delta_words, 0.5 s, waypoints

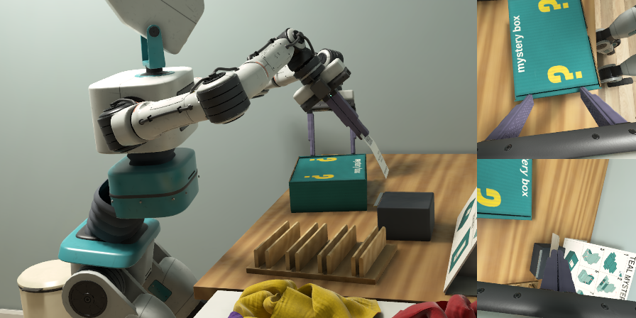R 254 342 1641, 59 80 -9, 77 -59 -22, 0. L 225 462 1993, -6 93 -36, -98 0 18, 99. Base. Camera 552, -2 23 97, 100 8 0

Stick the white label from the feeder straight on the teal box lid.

R left 31 down 7 away 115 ccw 4 tipleft 1 open 1 L down 11 away 1 tipaway 1 open 1 B500500500
